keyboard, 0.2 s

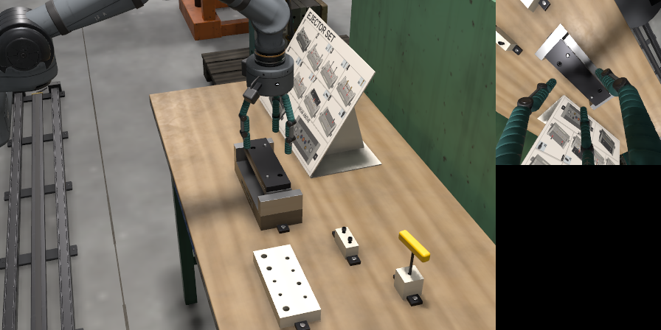R 31 813 1295, 0 100 1, -97 0 -26, 92. Base. Camera 966, -1 56 83, 100 2 0

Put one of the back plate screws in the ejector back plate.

> d1
